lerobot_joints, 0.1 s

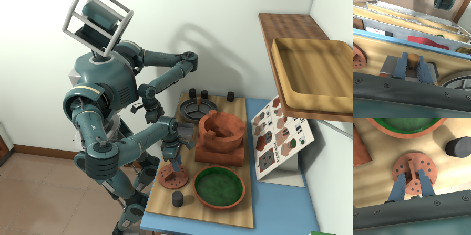R joints 105 58 -116 129 -103 73 -101, 380 -221 95, 17 -2 -98, -10 -99 0, 28. L joints 88 7 -97 130 -106 92 124, 254 -11 99, 21 0 -98, 0 100 0, 21. Torso joints 386. Base. Camera 509 -900 876, -15 78 -61, 98 17 -2
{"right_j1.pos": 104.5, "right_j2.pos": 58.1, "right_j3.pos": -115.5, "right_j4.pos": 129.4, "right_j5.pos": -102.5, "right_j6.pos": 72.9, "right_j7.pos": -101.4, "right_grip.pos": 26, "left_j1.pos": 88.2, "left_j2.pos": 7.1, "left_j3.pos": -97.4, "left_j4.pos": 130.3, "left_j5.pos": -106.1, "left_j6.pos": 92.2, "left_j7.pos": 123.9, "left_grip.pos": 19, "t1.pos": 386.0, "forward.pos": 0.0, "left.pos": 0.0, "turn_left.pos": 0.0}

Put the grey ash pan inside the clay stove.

{"right_j1.pos": 104.5, "right_j2.pos": 58.1, "right_j3.pos": -115.5, "right_j4.pos": 129.4, "right_j5.pos": -102.6, "right_j6.pos": 72.9, "right_j7.pos": -101.4, "right_grip.pos": 26, "left_j1.pos": 84.4, "left_j2.pos": 7.4, "left_j3.pos": -103.3, "left_j4.pos": 128.3, "left_j5.pos": -113.3, "left_j6.pos": 89.2, "left_j7.pos": 123.3, "left_grip.pos": 0, "t1.pos": 386.1, "forward.pos": -0.2, "left.pos": 0.0, "turn_left.pos": 0.0}
